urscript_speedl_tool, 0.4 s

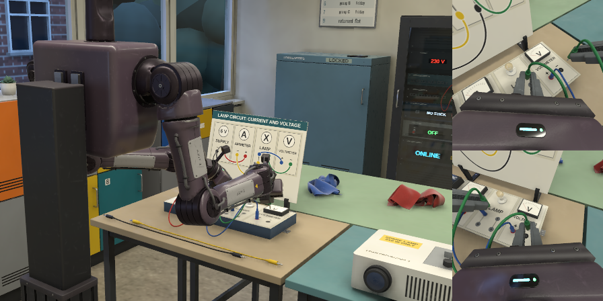R 154 571 1711, 21 61 76, 98 -12 -18, 11. L 61 572 1799, 73 61 30, 29 12 -95, 10. Base. Camera 1546, 0 23 97, 100 -2 0

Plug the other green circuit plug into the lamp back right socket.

speedl(in_tool([-0.046, -0.004, 0.039, 0.08, -0.01, 0.24]), a=5) # right
rq_move(255) # right
speedl(in_tool([-0.040, 0.017, 0.045, -0.11, -0.01, -0.23]), a=5) # left
rq_move(255) # left
set_base([0.000, 0.000, 0.000])
